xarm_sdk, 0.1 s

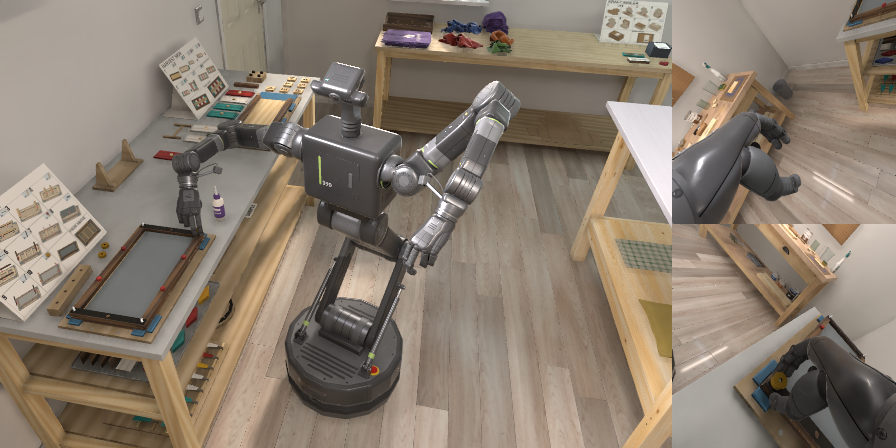R 347 -387 62, 5 5 -100, 76 65 7, 31, tips 15 24 124, 24 70 126, 6 70 125, -10 40 66, -21 39 59. L 331 394 271, 0 0 -100, -95 30 0, 46, tips 15 -16 124, 24 -77 125, 6 -77 125, -10 -40 66, -22 -39 60. Base. Camera 1235 688 1119, -68 -40 -62, -52 85 1
right.set_servo_cartesian([346.9, -386.5, 62.2, 175.9, -0.6, 130.8])
right.set_gripper_position(275)
right.move_thumb(15.2, 23.7, 124.3)
right.move_index(23.6, 70.0, 125.8)
right.move_middle(6.5, 69.5, 124.9)
right.move_ring(-9.9, 40.0, 66.3)
right.move_little(-21.0, 39.2, 59.3)
left.set_servo_cartesian([331.0, 393.5, 271.3, -180.0, -0.2, -107.4])
left.set_gripper_position(406)
left.move_thumb(14.8, -16.1, 124.2)
left.move_index(23.7, -76.9, 125.2)
left.move_middle(5.7, -77.0, 124.8)
left.move_ring(-10.2, -39.9, 65.7)
left.move_little(-21.6, -38.9, 59.8)
base.move(0.0, 0.0, 0.0)

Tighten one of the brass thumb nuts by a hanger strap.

right.set_servo_cartesian([346.6, -386.3, 62.6, 175.8, 1.4, 157.3])
right.set_gripper_position(281)
right.move_thumb(15.2, 22.9, 124.1)
right.move_index(23.6, 69.9, 126.0)
right.move_middle(6.5, 69.7, 124.7)
right.move_ring(-9.9, 40.1, 66.7)
right.move_little(-20.7, 39.3, 59.3)
left.set_servo_cartesian([331.0, 393.4, 271.4, -180.0, -0.2, -107.4])
left.set_gripper_position(407)
left.move_thumb(14.9, -16.4, 124.2)
left.move_index(23.7, -76.2, 125.1)
left.move_middle(5.8, -76.9, 124.9)
left.move_ring(-10.4, -40.1, 65.8)
left.move_little(-21.3, -39.1, 59.1)
base.move(-0.1, -0.1, 0.0)
